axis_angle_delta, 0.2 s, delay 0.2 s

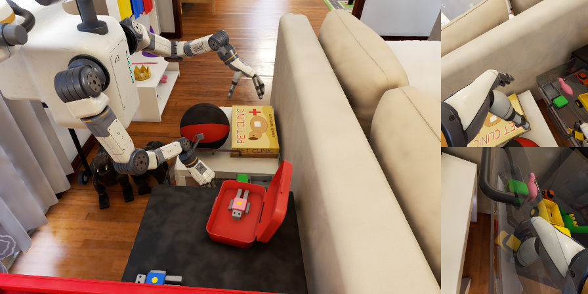R 326 42 475, -2 18 -98, 87 -49 -11, 37, tips 15 19 125, 21 72 126, 4 71 125, -13 70 122, -28 73 109. L 470 194 818, 0 -26 -97, -100 0 0, 96, tips 15 12 123, 21 -106 124, 4 -106 125, -13 -107 122, -28 -104 102. Camera 459 -806 1387, -7 77 -64, 100 8 -1

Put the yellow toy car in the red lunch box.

right position: 0.0 -0.1 0.4; gripper: 1.8; thumb: 0.4 3.6 -1.2; index: -0.1 -1.9 -0.5; middle: 0.0 -0.8 -0.3; ring: 0.1 -0.6 -0.1; little: 0.0 -0.4 0.0
left thumb: 0.0 0.0 0.0; index: 0.0 0.0 0.0; middle: 0.0 0.0 0.0
